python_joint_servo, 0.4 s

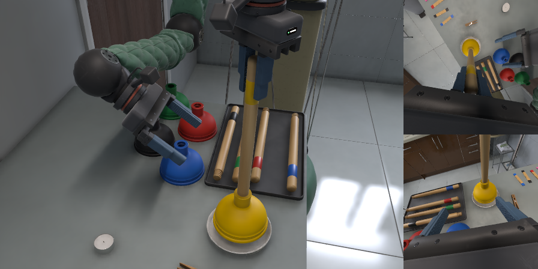R joints 26 2 0 82 58 -103 103, 832 -103 172, -3 80 -59, 100 4 0, 110. L joints 81 23 -86 81 81 -89 -159, 886 23 341, -1 0 -100, -59 -80 0, 21. Torso joints 899. Camera 1382 82 632, -76 -22 -61, -27 96 0
right.servo_j([0.456, 0.042, 0.003, 1.439, 1.008, -1.793, 1.799])
right.gripper.move(0.110)
left.servo_j([1.413, 0.410, -1.500, 1.421, 1.421, -1.558, -2.770])
left.gripper.move(0.021)
torso.move(0.899)

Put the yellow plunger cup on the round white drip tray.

left.servo_j([1.399, 0.402, -1.503, 1.405, 1.409, -1.546, -2.777])
left.gripper.move(0.000)
